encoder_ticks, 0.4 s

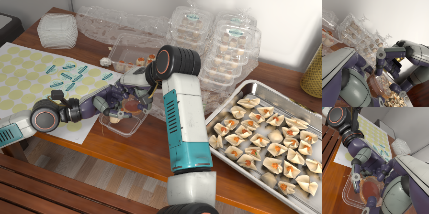R joints 56 42 -35 91 83 -84 -38, 571 -193 142, 1 1 -100, 35 94 1, 16, tips 17 23 104, 17 73 104, 7 36 86, -9 32 79, -18 32 70. L joints 36 9 -47 87 57 -13 61, 572 -187 135, 0 -100 0, -100 0 0, 19, tips 8 -20 121, 14 -76 123, 7 -32 70, -8 -28 65, -17 -31 57. Torso joints 329. Camera 85 -396 733, 64 17 -75, 33 -94 7
2687,2527,1655,3078,2996,1095,1614,16,17,23,104,17,73,104,7,36,86,-9,32,79,-18,32,70,2453,2146,1513,3033,2696,1902,2743,19,8,-20,121,14,-76,123,7,-32,70,-8,-28,65,-17,-31,57,329

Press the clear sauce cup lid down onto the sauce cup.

2696,2526,1654,3076,2997,1084,1619,17,17,23,105,16,73,107,7,36,86,-9,31,78,-17,32,71,2453,2144,1517,3038,2692,1899,2745,5,15,-29,120,16,-65,122,7,-33,69,-8,-29,63,-16,-31,57,329
